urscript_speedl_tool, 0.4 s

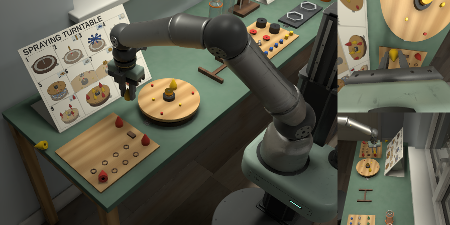R -129 862 982, 0 100 0, 86 0 -51, 26. Camera 978, 0 69 72, 100 -1 0

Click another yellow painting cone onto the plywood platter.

speedl(in_tool([0.201, 0.097, 0.022, 0.01, 0.00, 0.35]), a=5)
rq_move(218)
